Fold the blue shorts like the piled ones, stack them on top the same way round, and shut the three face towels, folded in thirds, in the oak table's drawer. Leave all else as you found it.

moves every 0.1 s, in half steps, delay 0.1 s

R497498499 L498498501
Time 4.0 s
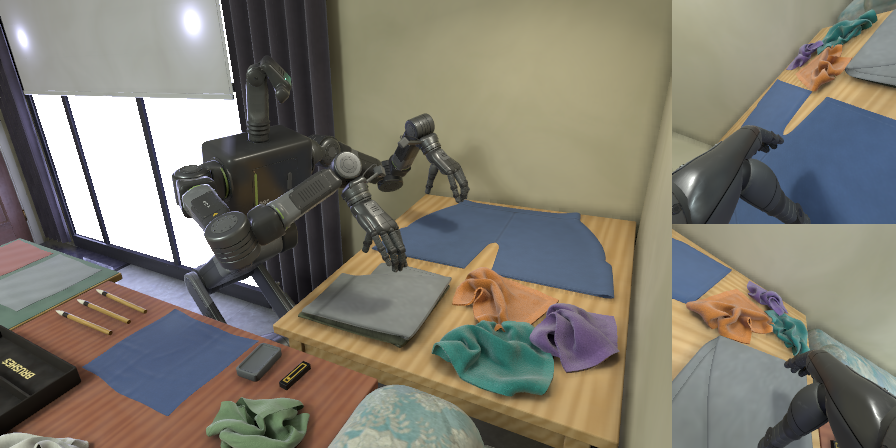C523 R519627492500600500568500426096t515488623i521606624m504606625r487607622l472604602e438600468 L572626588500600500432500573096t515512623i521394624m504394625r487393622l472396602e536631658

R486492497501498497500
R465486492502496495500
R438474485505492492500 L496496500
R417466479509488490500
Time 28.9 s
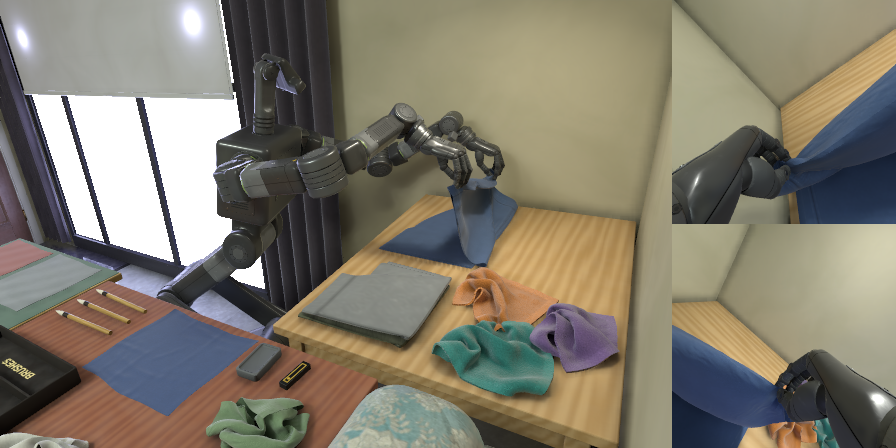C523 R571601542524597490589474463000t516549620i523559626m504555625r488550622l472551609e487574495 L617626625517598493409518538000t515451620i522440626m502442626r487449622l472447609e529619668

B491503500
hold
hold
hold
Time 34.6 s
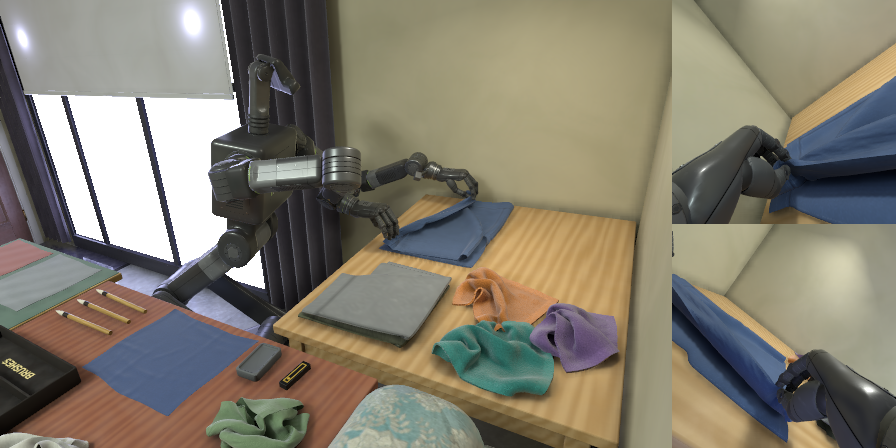C523 R530648567548584475575446461000t516549620i523559626m504555625r488550622l472551609e496581522 L605648633550584479423554532000t515451620i522440626m502441626r487449622l472447609e499647689

R496498500t500488502i498503499m500511500r499514501l498517501 L496496500t501512502i498498498m502492499r500485501l498484501
Rt499470504i499515499m501514500r500526501l500523500 L494496502t500529504i498486499m501486499r500481500l500478500
R494496500t499466505i499515499m501520501r501519499 Lt500533504i498484499m501485499r501487499
R494496502m500513500l502509499e502486510 L496496500t500524502r500490499l502491499
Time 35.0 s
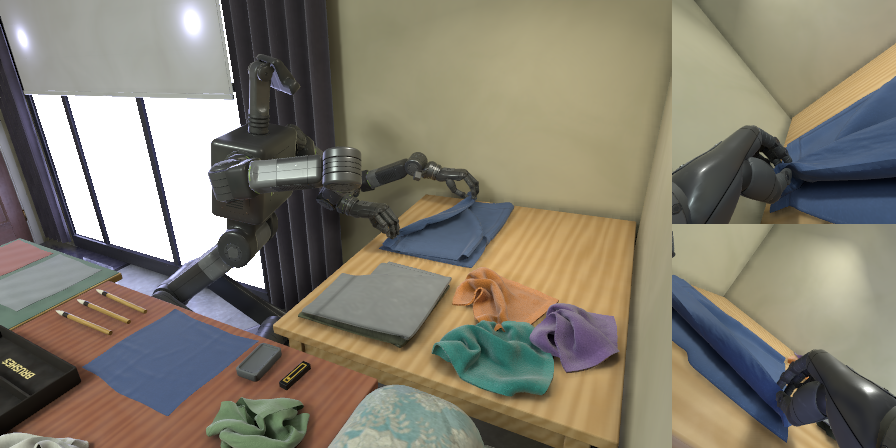C523 R530648567548584475574445461010t516539622i521564625m504564625r487565623l471567610e496581522 L604648633550584479423555532012t515462622i521436625m504434625r487435623l470432610e498647689

Rt500492500i500504500m500506500l501504499e501480514 L496496500t500508501i500496500m500496500r500493500l501496499
R496498501e501480514 L494496500
R496496500t500501500e500488511 Lt500498500r500498500
R494498500 L496498500
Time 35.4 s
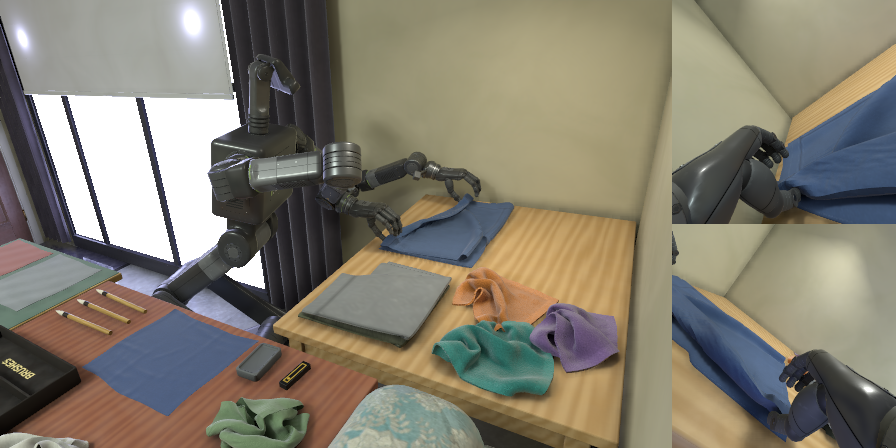C523 R529647567549584475574445461043t515517624i521576625m504576625r488576622l473577609e497579524 L604647634550584479423555532044t515483624i521424625m504424625r487425622l472423609e498647690

L496496500t500499500
R496498501
R496496501 L494496500
hold
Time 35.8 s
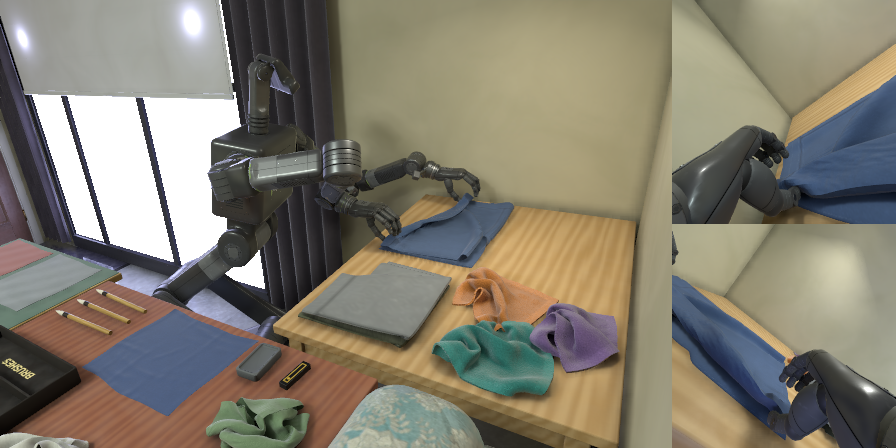C523 R529647568548584475574445461043t515518624i521575625m504575625r488576622l473578609e497578525 L603647634550584479423554532043t515482624i521424625m504424625r487424622l472422609e498647690

R496496500
hold
R497498499
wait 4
L497496497
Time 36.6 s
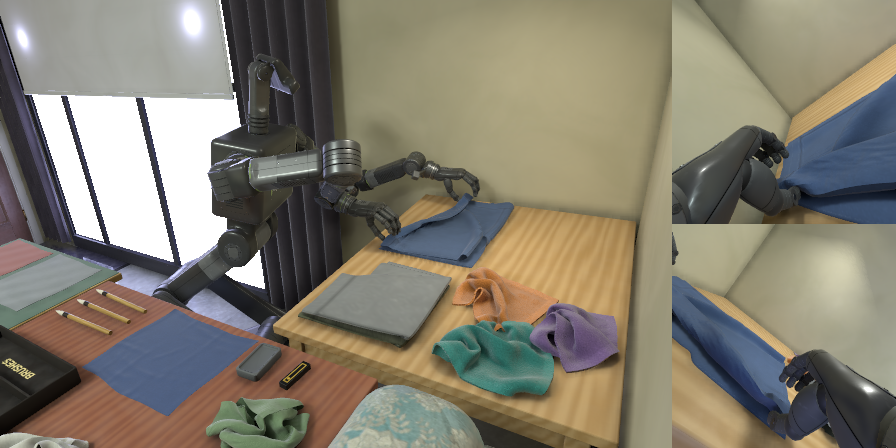C523 R529647568548584475574445461043t515518624i521575625m504575625r488576622l473578609e497578525 L603647634550584479423554532043t515482624i521424625m504424625r487424622l472422609e497647691

hold
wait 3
R496496500501500502500m500501500l500501500 L499496498503500507500t500501500r500499500l500499500
R494494500502498506500t500499500i500502500m500502500r500502500l500502500 L501496497506500515500t500502500i500498500m500498500r500498500l500498500
R494490500505496509500 L503494497510500526500
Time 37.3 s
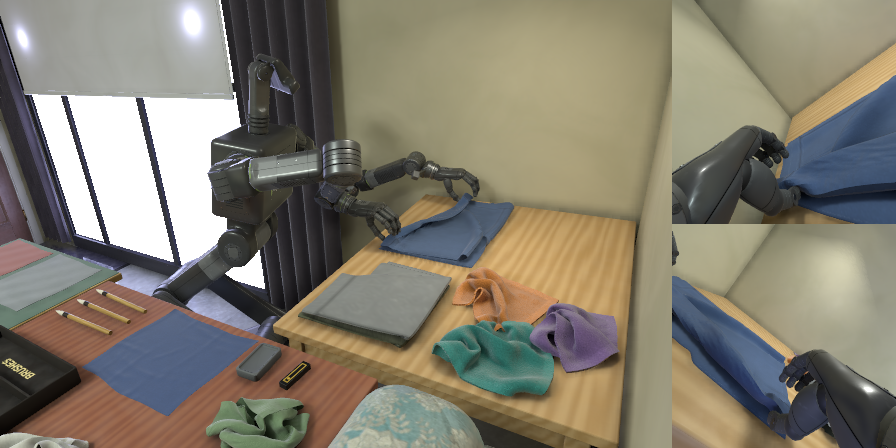C523 R528647568548584475575446461043t515518624i521576625m504576625r488576622l473578609e497577525 L603647634548585480421552533043t515482624i521424625m504424625r487424622l472422609e499646690

R496486501506496510500t500497500i500503500m500502500r500503500l500502500 L505496496512498532500t500503500i500497500m500497500r500498500l500497500
R498480501506496510500l500502500 L505496496516500535500t500502500r500498500
R499476503505494513500i500502500m500502500l500502500 L502500495516500535500t500502500r500498500
R503472503506492515500 L501500497516500535500
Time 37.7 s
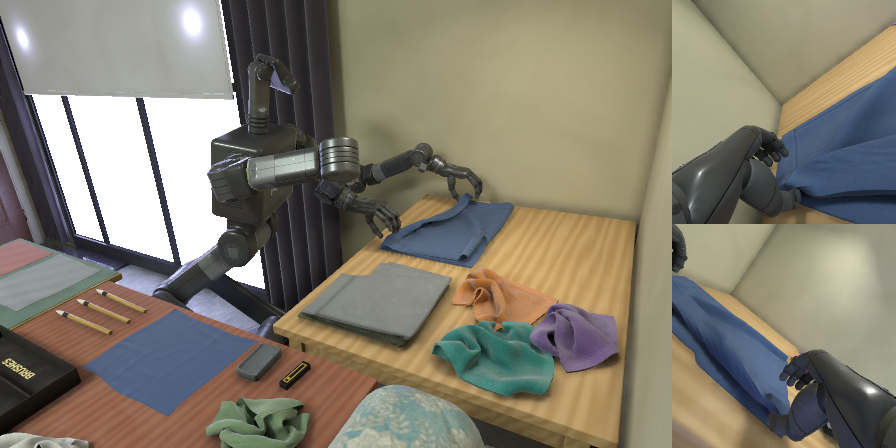C523 R528645569543588479579452461048t515516624i521578625m504578625r488579622l472580609e495575522 L603648633532594487413535536048t515485624i521422625m504421625r487422622l472419609e506640687

R511468506507490519500t500499500 L497500497513500534500
R527462513511488522500 L489498504512500532500
R541458523510484526500 L478500509511500528500
R550464530509484524500 L467500515510500520500
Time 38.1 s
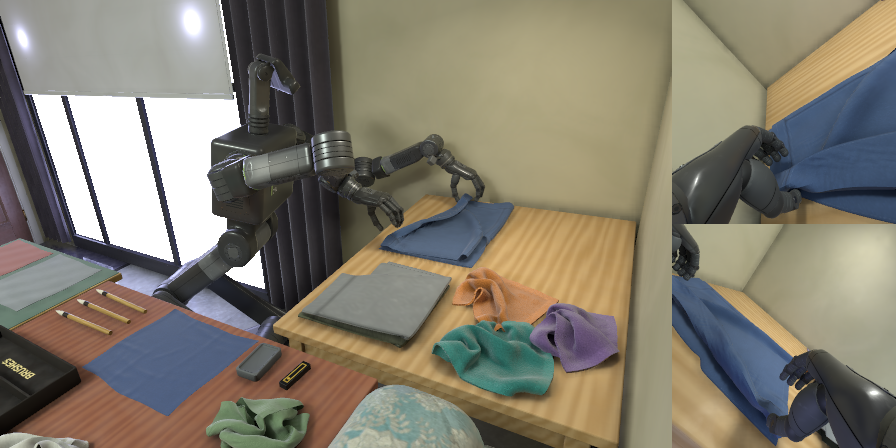C523 R531639571532594487587466465050t515514624i521579625m504579625r488579622l472582609e490567514 L602648634508600497408508538050t515486624i521421625m504421625r487420622l472419609e514632682

R554476533508488521500 L460498520506500510500
R554486533507492517500 L456492524502500506500
R554488535506492515500 L453486523
R551492532505492513500 L462478513499500498500
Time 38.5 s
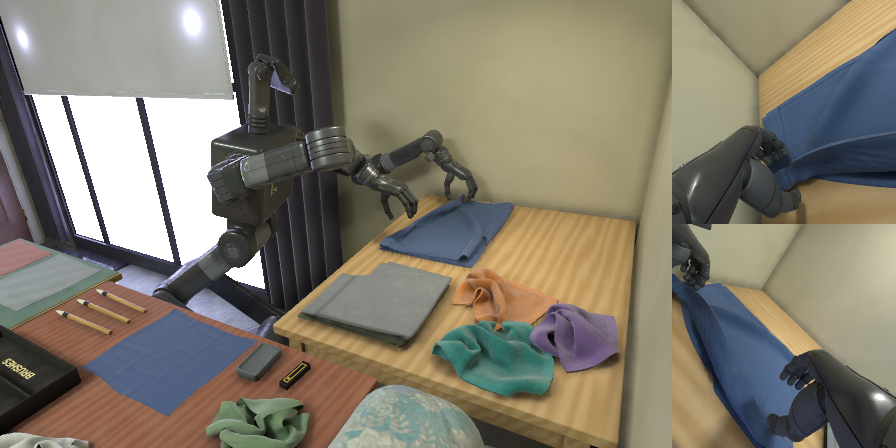C523 R541635578518598493594480471050t515514624i521579625m504579625r488579622l472582609e490567516 L594648638500600500408500538050t515486624i521421625m504421625r487420622l472419609e512632687

R549496526504492511500 L474472504499500496500
R545500521504492509500 L486458492497500493500
R542502520503492507500 L490446487496500491500
R534504515502494506500 L493440483496500491500
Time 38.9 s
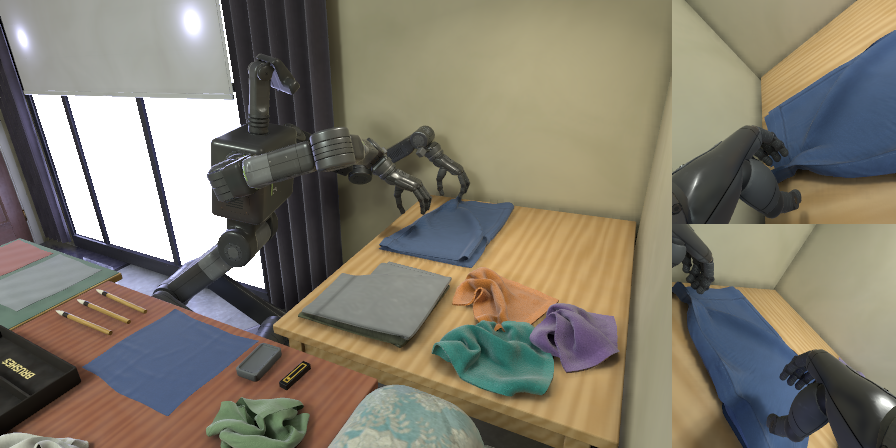C523 R551635583511599497596489476050t515514624i521579625m504579625r488579622l472582609e493569519 L590642639503600499408504538050t515486624i521421625m504421625r487420622l472419609e511632689

R523504510501496504500 L497448486497500493500
R510502505 L498466490
L498486494499500498500
hold
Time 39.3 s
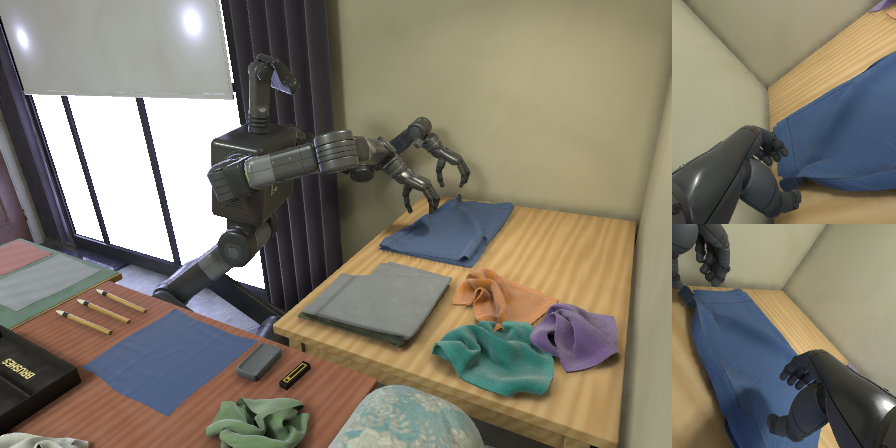C523 R555636585508600498597492478050t515514624i521579625m504579625r488579622l472582609e494570521 L590634637508600497408508538050t515486624i521421625m504421625r487420622l472419609e512630689

hold
hold
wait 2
Le502514482
L499496498e502530461
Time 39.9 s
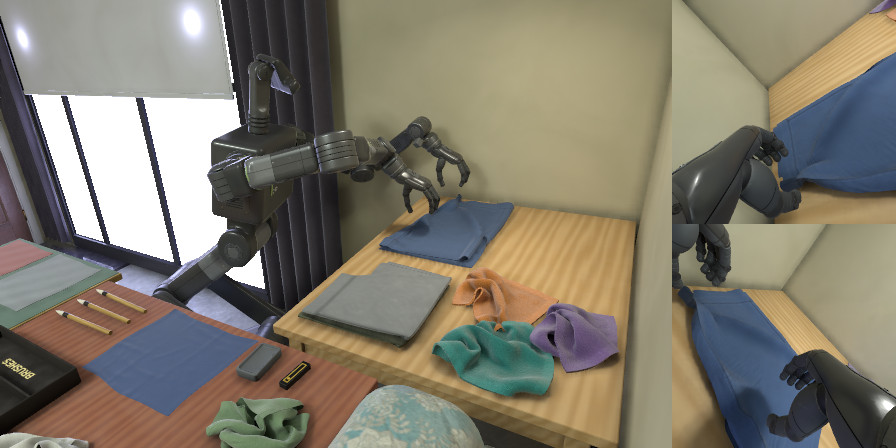C523 R555636585508600498597491478050t515514624i521579625m504579625r488579622l472582609e494570521 L590634637508600497408508538050t515486624i521421625m504421625r487420622l472419609e512631688

Le501540442
Le501540435
Le500536434
L496498500e500528444
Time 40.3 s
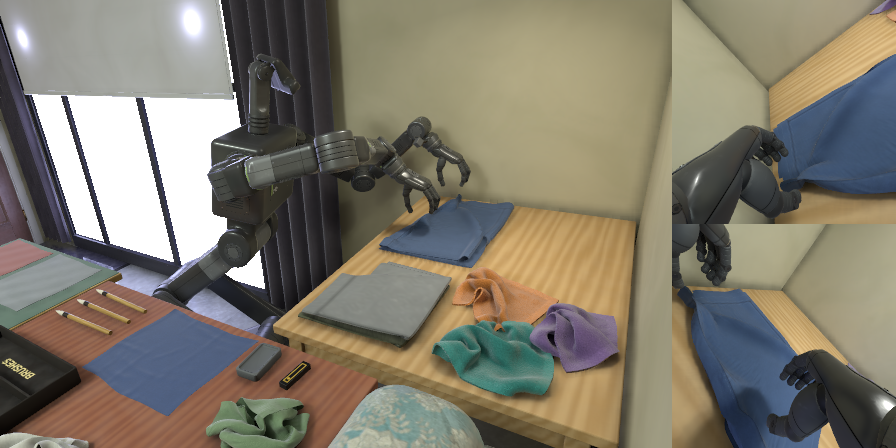C523 R555636585508600498597491478050t515514624i521579625m504579625r488579622l472582609e494570521 L590634636508600496408509538050t515486624i521421625m504421625r487420622l472419609e512638676

Le498514467
hold
hold
hold
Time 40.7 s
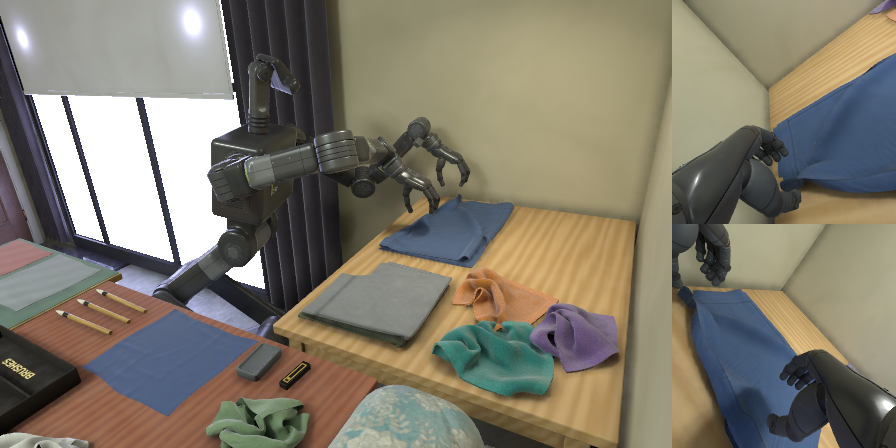C523 R555636585508600498597491478050t515514624i521579625m504579625r488579622l472582609e494570521 L590634637508600497408508538050t515486624i521421625m504421625r487420622l472419609e512640672

hold
R490504491500504500500t500502500i500498500m500498500r500499500l500499500 L503502501t500499500r500501500
R481510484501508502500t501507499i500497500r500496500l500496500 L508506503501500502500t500498500i500502500m500502500r500502500l500502500
R470518473501514504500t500502500i500498500r500498500l500497500 L514512508501500504500t500494500m500501500
R464522467502518506500t500504500i500495500m500495500r500495500l500494500 L517514511501500504500t500498500m500501500r500502500l500503500
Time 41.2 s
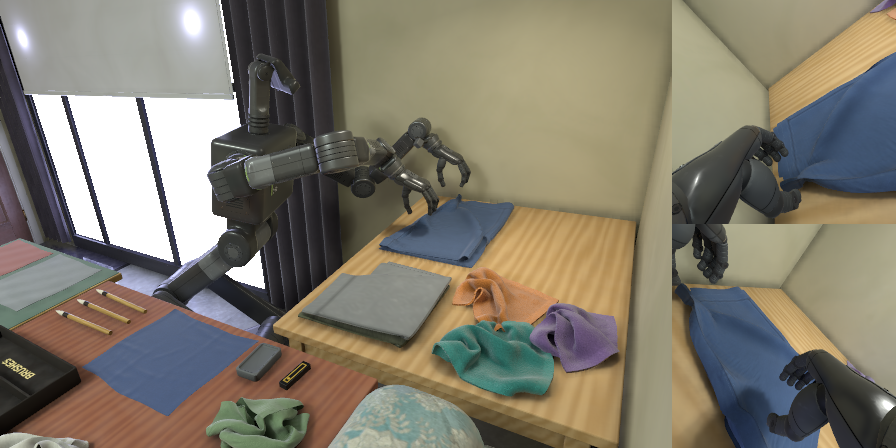C523 R553637583508600498596492475044t515518624i521577625m504578625r488577622l472579609e493570520 L591636637507600497408508538047t515484624i521422625m504422625r487422622l472420609e512640672

R458526465502520506500t500503500 L518518512501500504500t500496499i500502500m500501500r500502500
R459526467502520506500t500504500i500495500m500495500r500495500l500495500 L518518512501500504500t501488498i500507500m500504500r500503500l500502500
R465524471502516506500t500504500i500496500m500496500l500498500 L516514509t500501500i500500501m500500501
R472518477501512504500t500510498i500495499 L513510506503500501500t500492499i500504499m500503500
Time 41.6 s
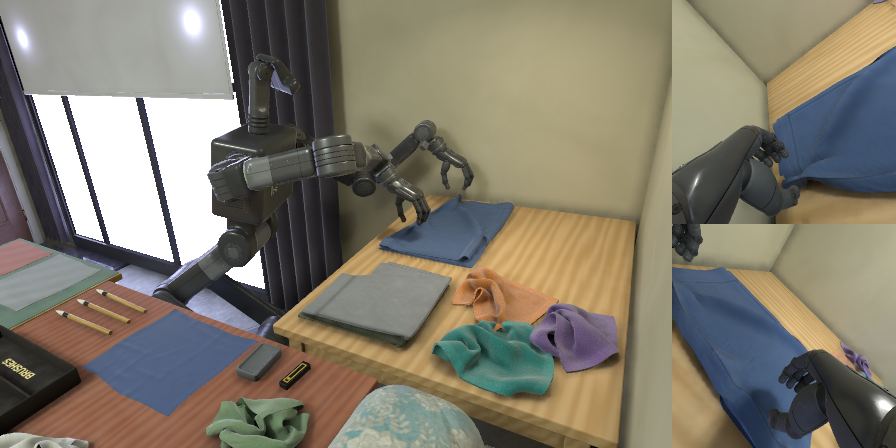C523 R546642577504600499593496463036t515521624i521572625m504572625r488572622l472573609e492572516 L595639640504600498408504538035t515476623i521427625m504424625r487424622l472422609e513638672

R483510485501508502500t500501500i500499500 L505504502503500501500t500505501i500499500m500501500
Rt500506499i500497500m500498500 Lt500504501
Rt500496501i500501501m500500501
Rm500501500
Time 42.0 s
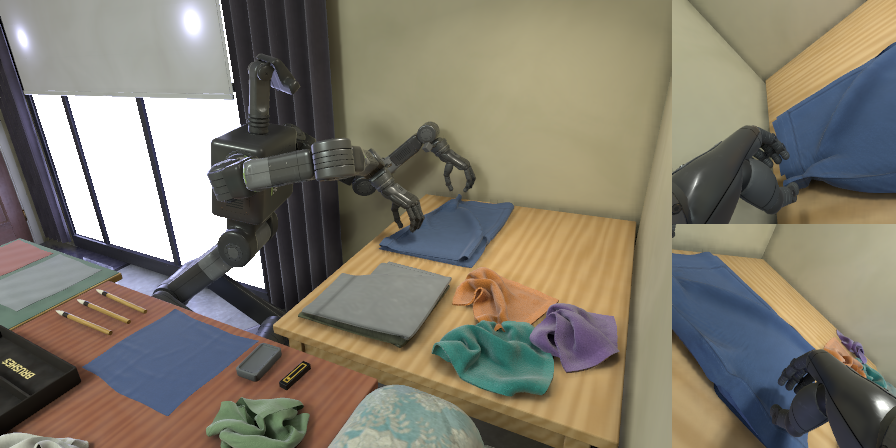C523 R543645575503600499591497458028t515526624i521569625m504570625r488571622l472573609e492573514 L596641640503600499408503538037t515478624i521427625m504425625r487425622l472423609e513638672

Rm500501500
R497500499i500501500 L499502498
R496506500 L500508500
R493514498500502500500 L500518500
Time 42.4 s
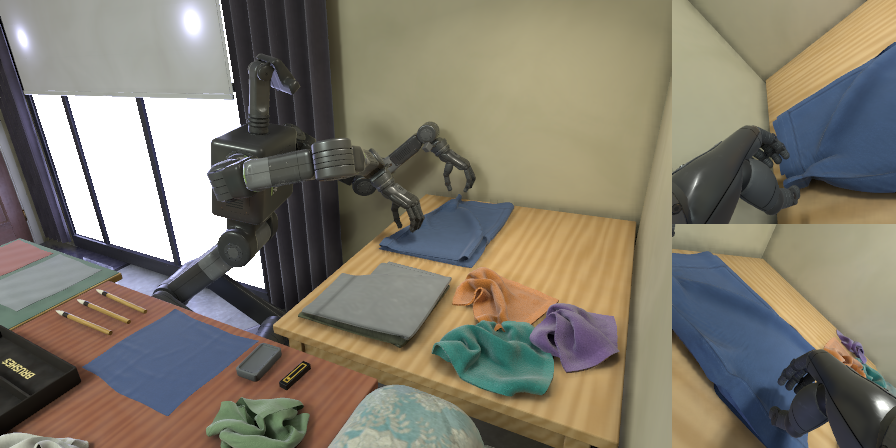C523 R543645575503600499591497458032t515523624i521570626m504570625r488571622l472573609e492573515 L596641640503600499408503538040t515481625i521426625m504425625r487425622l472423609e513638672

R491520499500504500500 L501524502
R490524497500506500500 L501530502
R490526497 L501532502501500502500
R492524497500504500500 L500530500
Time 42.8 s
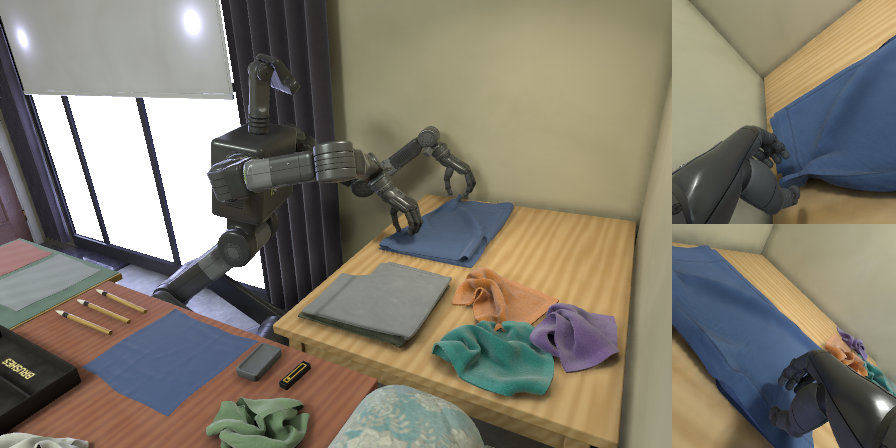C523 R542648575502600499590497456032t515523624i521570626m504570625r488571622l472573609e493575515 L597646641503600499408503538040t515481625i521426625m504425625r487425622l472423609e512640673

R493520498500504500500 L500524500
R496512500 L500514500
hold
R497500499
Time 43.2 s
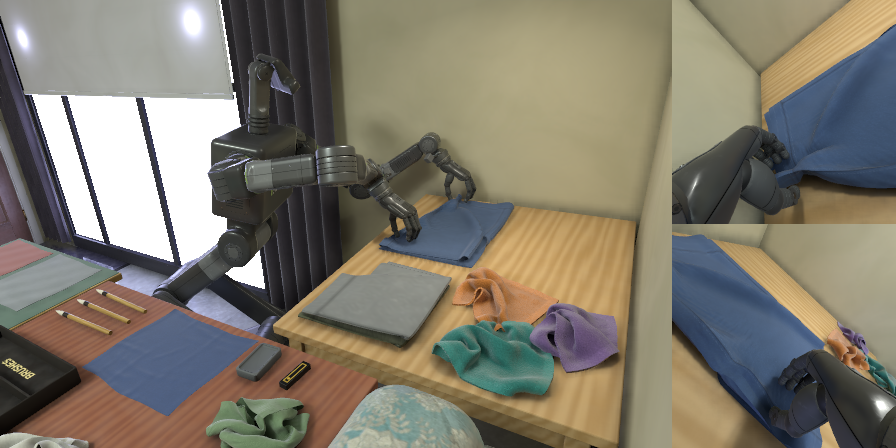C523 R541653574502600499589497454032t515523624i521570626m504570625r488571622l472573609e493577516 L597651641502600499408502538040t515481625i521426625m504425625r487425622l472423609e511642673

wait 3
Rt500502500i500498500m500498500r500498500l500498500 Lt500498500i500502500m500503500r500502500l501503500
Rt500508499i500495499r500494500l500493500 Lt500494499i500503500m500501500
Rt501516496i500491498m500496499r500494500 Lt500498500i500502500m500502500r500502500
Rt502521494i500489497m500494498r500495500l500495500 Ll500501500
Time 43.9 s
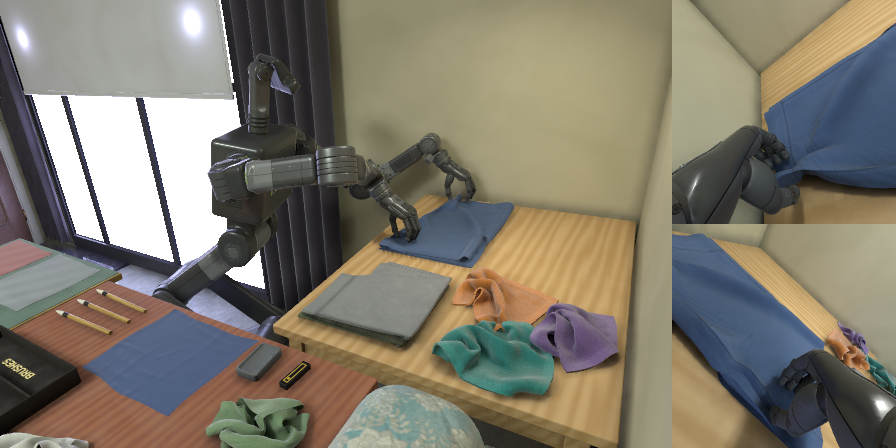C523 R541653575502600499589497454028t515525624i521568625m504569625r488569622l472571609e494578516 L597651641502600499408502538036t515479624i521428625m504427625r487427622l473425609e510642673

R497498499i500491498m500494498r500496500l500497500 Lt500499500i500502500m500503500r500503500l500503500
Rl500497500 Lt500497500m500501500r500506500l500506500
Rt499499501i500499500m500498500r500497500l500497500 Lt501487497i500507498m500503499r500506500l500506500
Rt499495503i500500501m500499501r500497500l500497500 Lt500497500i500502500m500501500r500502500l500502500
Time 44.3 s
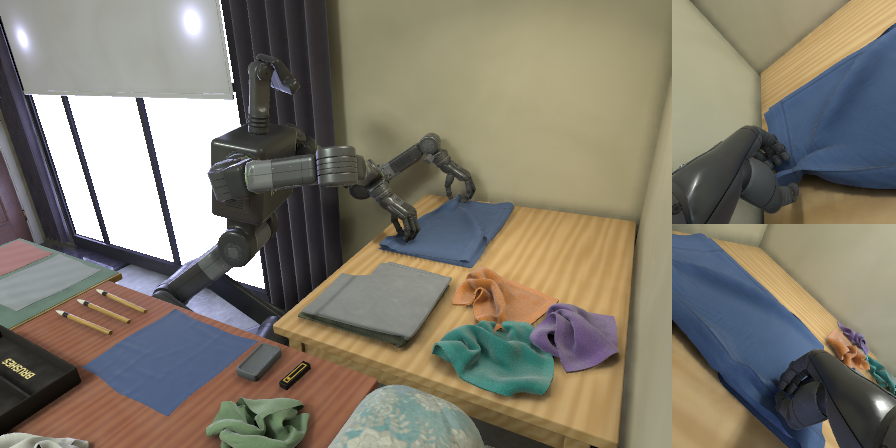C523 R541653574502600499589497454002t517544619i521559623m504563623r488562622l472564609e494578516 L597651641502600499408502538031t515476624i521430625m504429625r487431622l473430609e510642673

Rt499494503i500501501m500500501 L497498499t501492498i500505499m500503499r500503500l500503500
Ri500500501m500499501r500497500l501497500 Lt499503501i500500501m500503501r500499500l500499500
Rt499496501r500497500 Lt500494499i500503500m500502500r500503500l500502500
Rt499497501i500501500l500498500 Lt499504502i500498501m500500501r500499500l500499500
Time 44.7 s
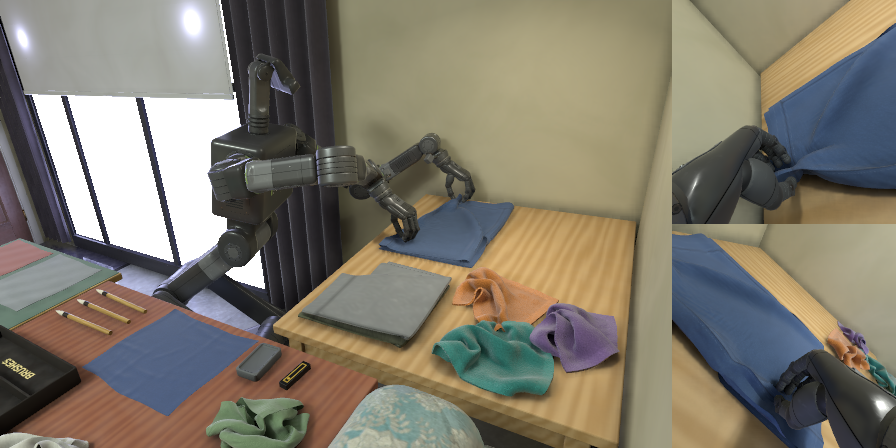C523 R541653575502600499589497454007t516539622i521559624m504562624r488559622l472561609e494578516 L597651641502600499408502538021t516469623i521435625m504432625r487434622l473432609e510642673

Rt500497501l500498500 Lt500499500i500501500m500501500r500503500l500503500
Rt500497501 Lt500496499i500503499m500503499r500504500l500505500
Ri500501501 Lt501493498i500505499r500505500
Rt500498501r499501500l500502500 Lt501490497i500506498m500504499
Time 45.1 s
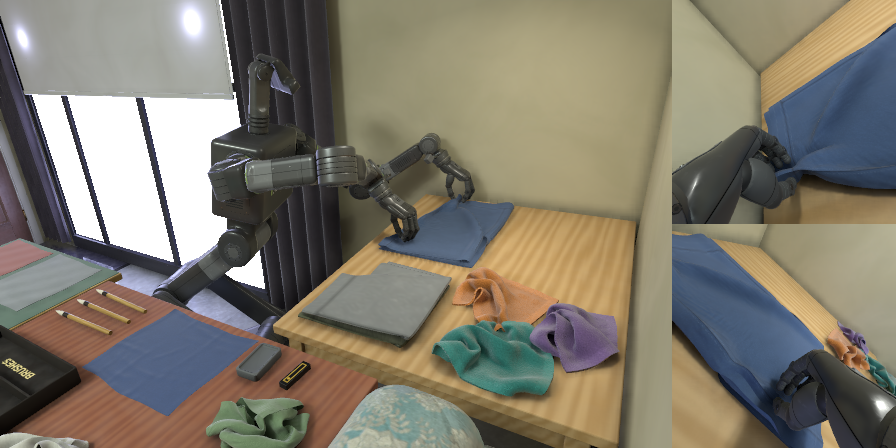C523 R541653575502600499589497454010t516535623i521560624m504561625r488557622l472559609e494578516 L597651641502600499408502538019t515468624i521436625m504434625r487436622l472434609e510642673

Rm500499501r500504500l500505500 Lt501486495i500508498m500504499
Rt500503500i500499500m500499500r500499500l500500501 Lt502477490i500512496m500507498r500501500l500501500
Rt501512496i500494498m500497499l500498500 Lt502479490i499512496m500507498r500502500l500502500
Rt501517494i499491497m500495498r500496500l500496500 Lt502484493l500502500
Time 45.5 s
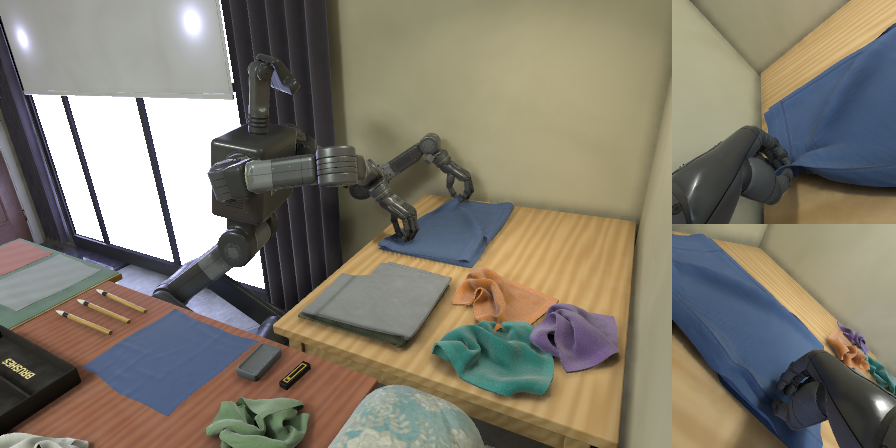C523 R541653575502600499589497454010t516536624i521560625m504561625r488558622l472561610e494578516 L597651641502600499408502538000t516455620i521442624m504440623r487440622l472438609e510642673

Rt501515494 Lt503482492i499514495m501505499r500503500l500503500
Rt502515494i499492497m500495498 Lt503483492r500503500l500503500
Rt503519491i500489496m500495498 Lt504479489i500518493m500507498r500503500l500503500
Rt504528484i500483492m501492496l500499500 Lt504476486i499520492m500508497r500503500
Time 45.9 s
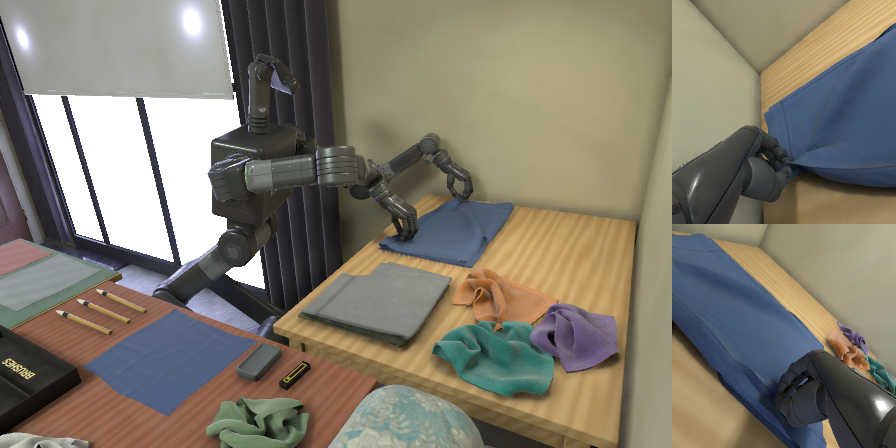C523 R541653574502600499589497454000t516543621i520557624m504558624r488555622l472558609e494578516 L597651641502600499408502538000t516454620i521440624m504442624r487443622l472441609e510642673

Rt505529482i499481491m501491496r500499500 Lt504474485i499521492m500508497l500502500
Rt505529482i498480491r500498500l500498500 Lt504472483i499523490m501508496
Ri499479491m500491497 Li499524490m501509497r500501500l500502500
Lt503471482m501509496r500502500l500502500
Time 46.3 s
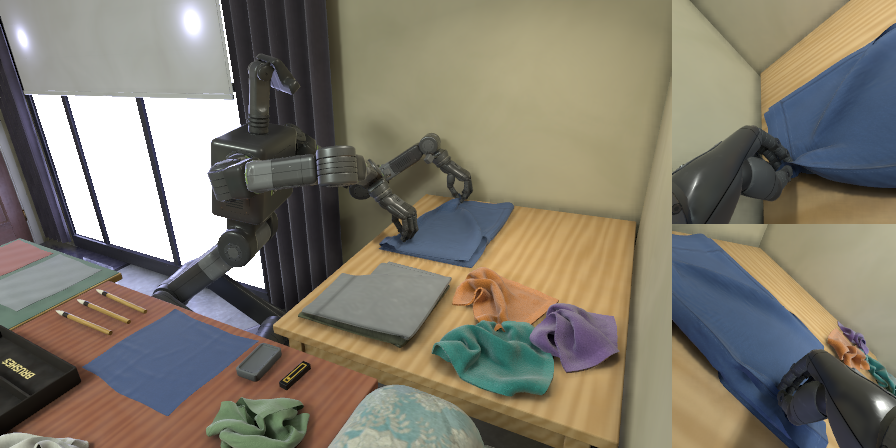C523 R541653575502600499589497454000t515547620i520557624m504556623r488554622l472556609e494578516 L597651641502600499408502538000t517453620i522441625m504444623r487445622l472443609e510642673

Rt505528482i498478490m501491496r500499500l500499500 Li499525489
Rt504529482m501491496r500498500l500498500 Li501526489
Lm500509496l500501500
Ri499477490 Lt503471482r500501500
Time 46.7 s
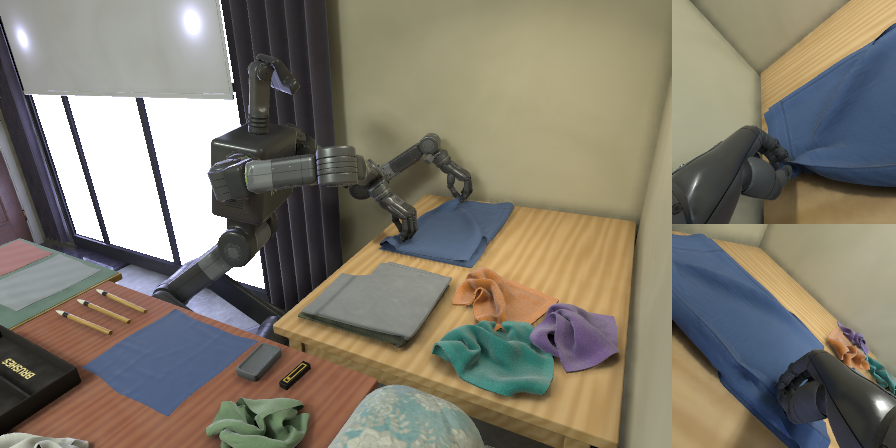C523 R541653575502600499589497454000t515549620i520557625m504554623r488552622l472554609e494578516 L597651641502600499408502538000t517452620i522441626m505445624r487447622l472445609e510642673

Li498526488m500510496
Rt506529481i499476489m501490496r500499500l500499500 Lt504470481l500501500
Li498527488r500501500
Rt505530481i498476489r500499500
R497486499499500498500m501490495 L499488498499500498500
R499468498499500496500l501499500 L499476498499500496500m500510495l501501500
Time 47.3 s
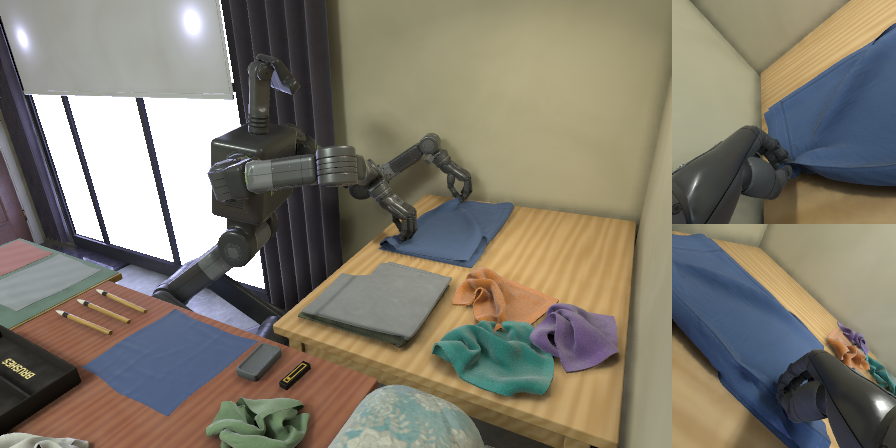C523 R541653574502600499589497454000t516549620i522557625m504554624r488551622l472553609e494578516 L597651641502600499408502538000t517453621i522441626m504445624r487449622l472447609e510642673

R501444497497498493500r500499500 L501462497497500493500t504469480r500501500
R505428496496498491500 L502452495496500491500
R506420493496498489500 L506444493496500489500
R510418492496498489500 L508444493495500487500i497527487
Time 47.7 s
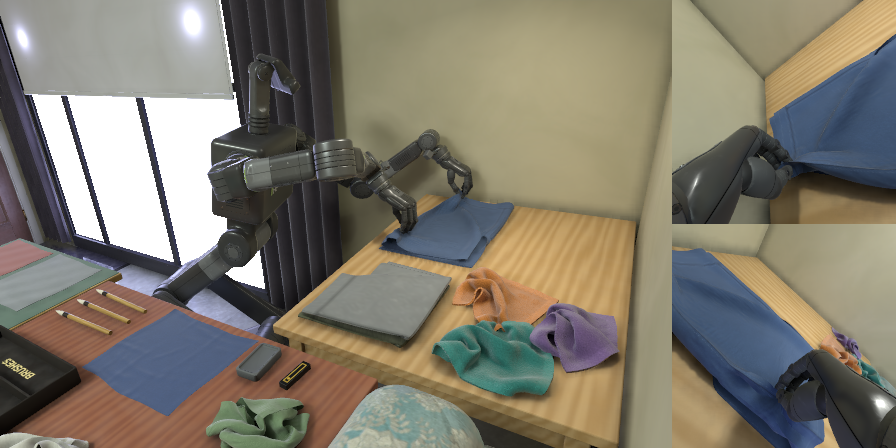C523 R542644574506600497589493455000t516549621i522557626m504554624r488550622l473552609e492573515 L598646641506600497408506538000t518453621i522441626m503446624r487449622l473448609e511641673

R513420490493496488500 L512446491495500487500
R517426489494496490500 L513448489496500489500
R520428486494498490500 L516448487496500489500
R521430483496498491500 L518452486496500489500
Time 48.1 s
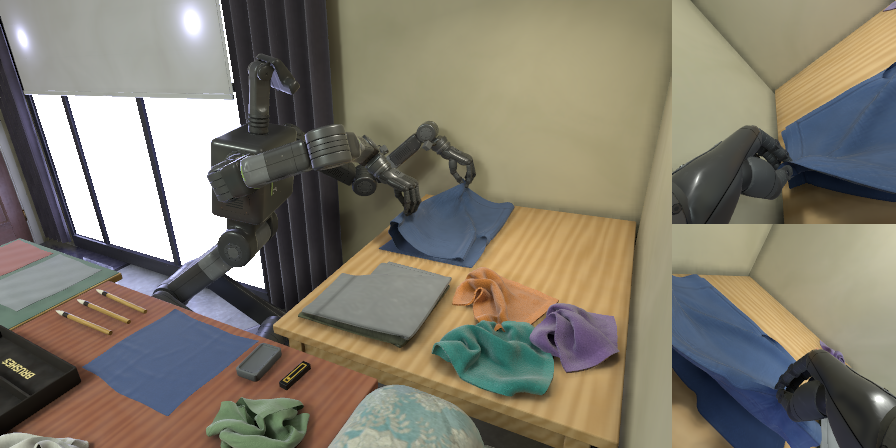C523 R545629573514599493589485457000t516549621i522557626m504554624r488550622l473552609e489564514 L601636639514599494409515538000t517453621i522441626m503446624r487450622l473448609e514638672

R529432480496496491500 L524450484496500489500
R534432476496496491500 L527448481496500489500
R541436473496496491500 L532450477496500489500
R544436470496496491500 L536452475496500489500
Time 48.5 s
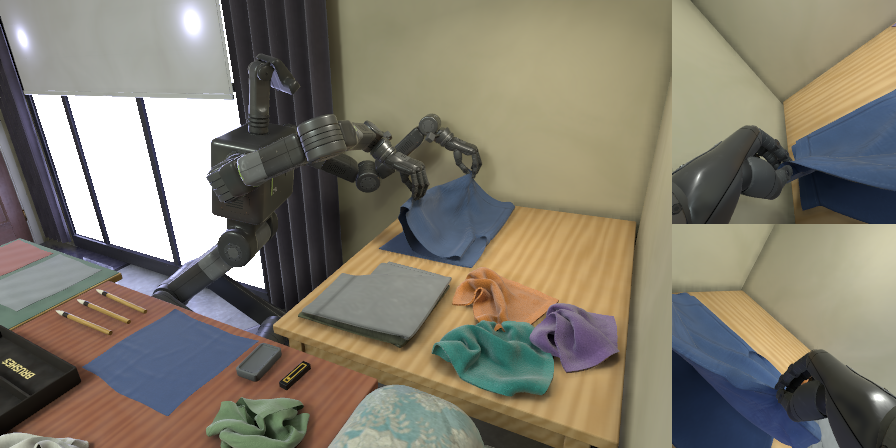C523 R551617569519598491589479460000t516549621i522557626m504554624r488550622l473552609e486559512 L606626636521597491410523537000t517453621i522441626m503446624r487450622l473448609e517633670

R550440468496496491500 L539454474495500487500
R552444467496496491500 L541460473495500487500
R552450467496498491500 L541468473496498489500
R552456467496498491500 L542474475498498490500
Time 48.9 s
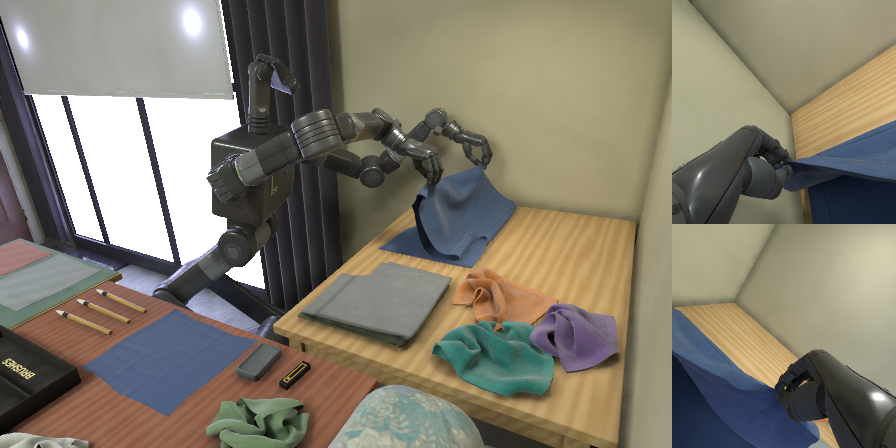C523 R562604562526596489589472463000t516549621i522557626m504554624r488550622l473552609e483556511 L615618631529595488412531536000t517452621i522441626m503446624r487450622l473448609e522626664

R553460466499498492500 L539480474498498490500
R555464464499496492500 L540484471496498489500
R558466462 L542486471496498489500
R558468462498498494500 L542486471496498491500
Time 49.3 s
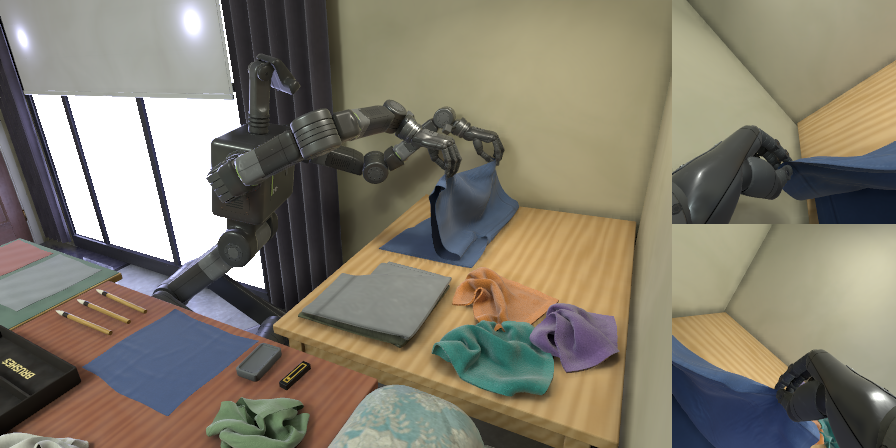C523 R571598557530595488588468464000t516549621i522557626m504554624r488550622l473552609e483556510 L622615626534593486414536535000t517452621i522441626m503446624r487450622l473448609e524622660

R562470461497498493500t505531480 L544488470496496491500
R564474460497498493500 L543490468496496491500
R557480465498498494500 L540492471496498491500
R547486471499498496500 L532494477497498493500
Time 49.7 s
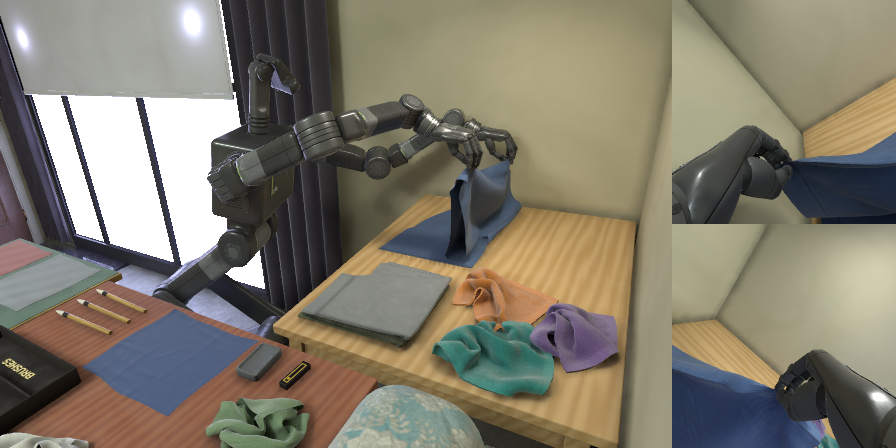C523 R585592548533593487587464466000t516549621i522557626m504554624r488550622l473552609e486559513 L633613620540590485415543532000t517452621i522441626m503446624r487450622l473448609e527614653

R527490481499498496500 L520496486
R510494492
hold
hold
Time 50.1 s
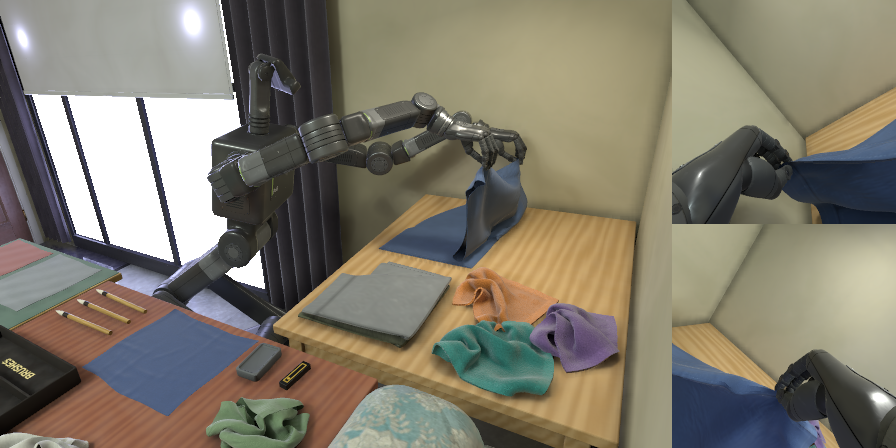C523 R591591545535593487587463468000t516549621i522557626m504554624r488550622l473552609e487560514 L637613617542589484416545531000t517452621i522441626m503446624r487450622l473448609e527611651

hold
hold
hold
hold
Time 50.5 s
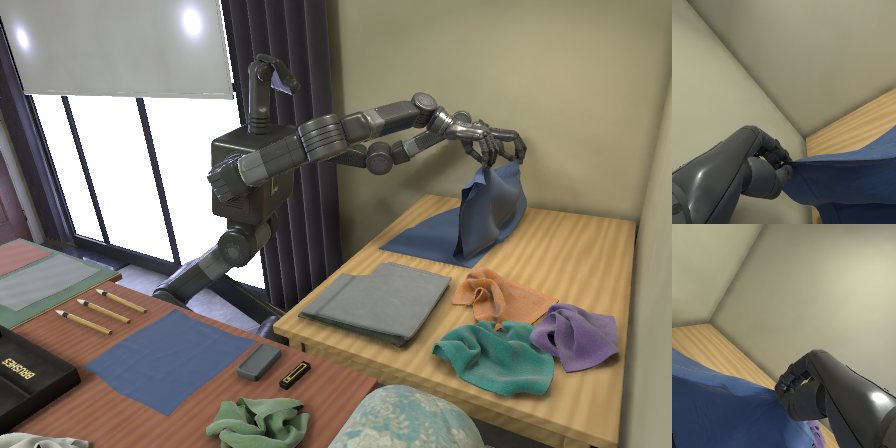C523 R591591545535593486587463467000t516549621i522557626m504554624r488550622l473552609e487560514 L637613617542589484416545531000t517452621i522441626m503446624r487450622l473448609e527612651

hold
hold
hold
hold
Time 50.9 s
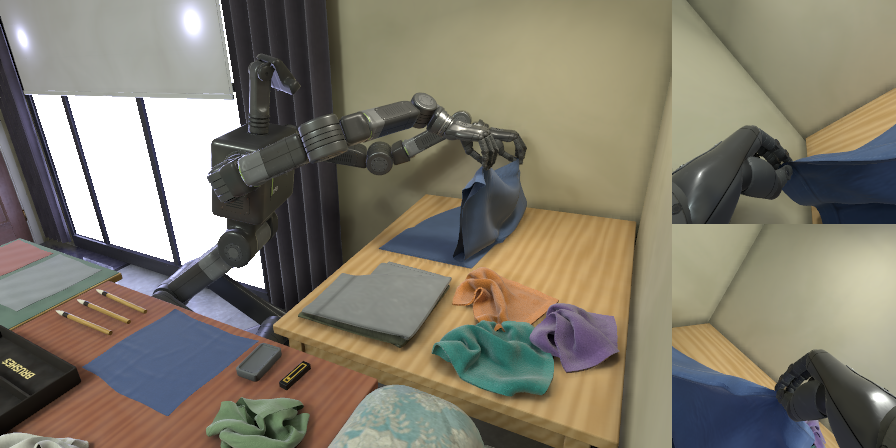C523 R591591545535593486587463467000t516549621i522557626m504554624r488550622l473552609e487560514 L637613617542589484416545531000t517452621i522441626m503446624r487450622l473448609e527612651

hold
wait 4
R515492488501500497500 L499496498
R534488478 L503496497501500497500
R547488471499500496500 L504498494
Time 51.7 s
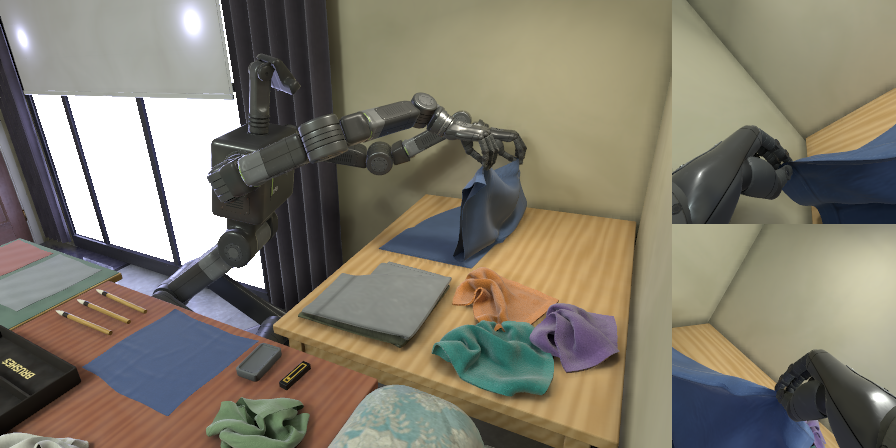C523 R592590545535593487587462467000t516549621i522557626m504554624r488550622l473552609e487560514 L637613617542589484416545531000t517452621i522441626m503446624r487450622l473448609e527612651

R543494473498500494500 L502504495499500498500
R522506485497500493500 L496508500499500498500
R497520497498502494500 L490514506
R476536511499502496500 L481518512499500498500
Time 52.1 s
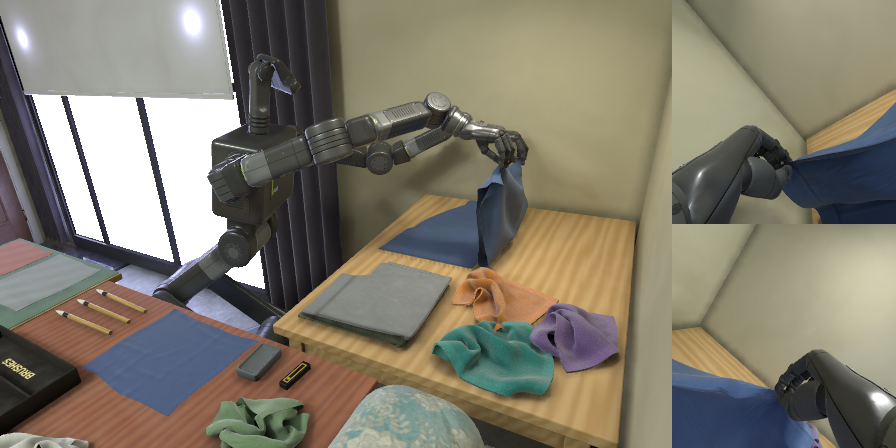C523 R600590540538592486586460468000t516549621i522557626m504554624r488550622l473552609e490563517 L638614616543589484417546531000t517452621i522441626m503446624r487450622l473448609e527612651

R464546518499504496500 L477522513
R459548522e493502481 L475522514
R456540524 L475518514
R455530522 L473512515500502500500
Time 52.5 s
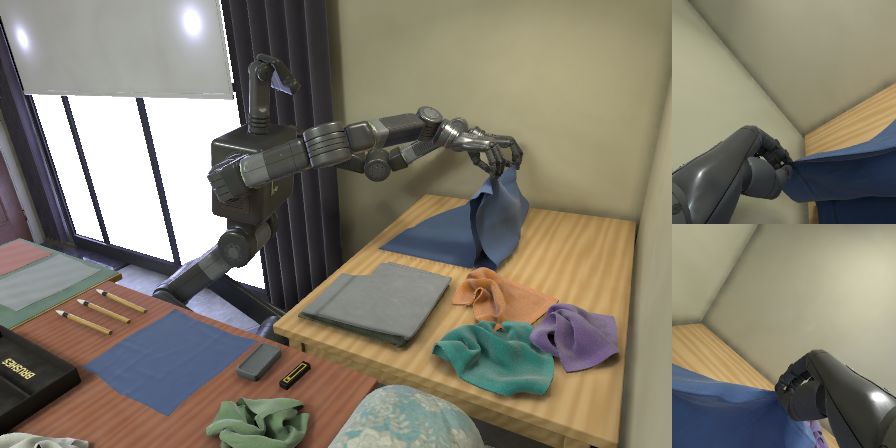C523 R594599543540590484584457467000t516549621i522557626m504554624r488550622l473552609e488563513 L634619619544588484417547531000t517452621i522441626m503446624r487450622l473448609e525621654

R450528526501500497500 L473512513
R447528529 L471510513
R445524530500502500500 L472508515
R441520531498502501500 L470506516
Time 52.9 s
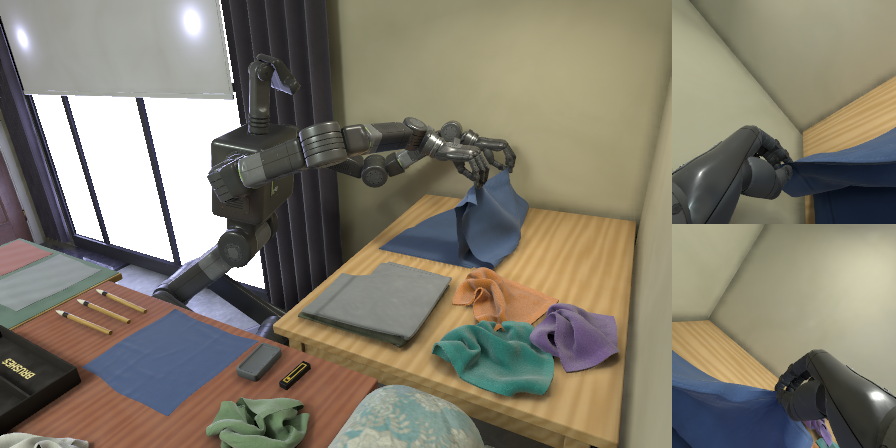C523 R586604548541590484583456466000t516549621i522557626m504554624r488550622l473552609e486563510 L630621621544588483418547532000t517452621i522441626m503446624r487450622l473448609e523626657

R440514532 L472504515500502500500
R445508530 L473502515
R457502523 L478498511
R475500512
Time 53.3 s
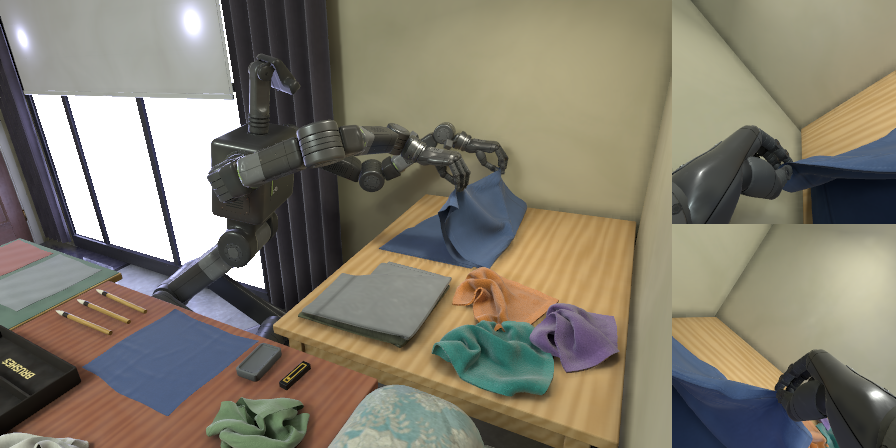C523 R574608555541590483583456466000t516549621i522557626m504554624r488550622l473552609e485561509 L624622625544588483418547532000t517452620i522441626m503446624r487450622l473448609e519631661

L494498500
R497498499
hold
hold
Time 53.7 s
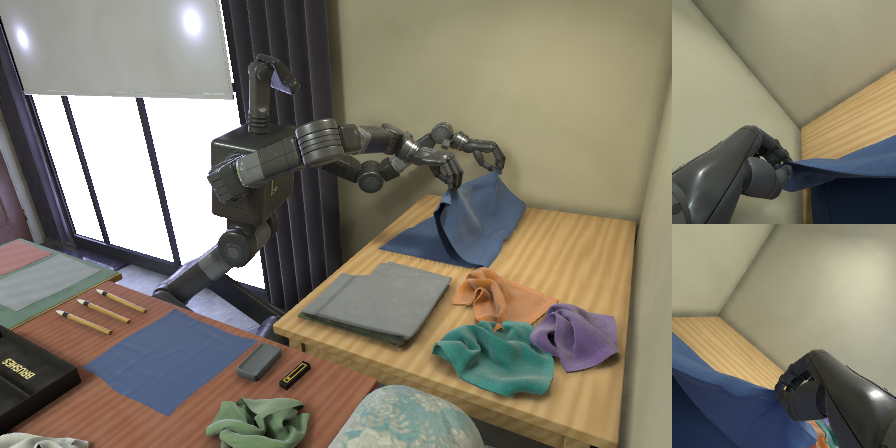C523 R573608556540590483583456466000t516549621i522557626m504554624r488550622l473552609e485561509 L623623625544588483418547532000t517452620i522441626m503446624r487450622l473448609e519632662

hold
hold
hold
hold
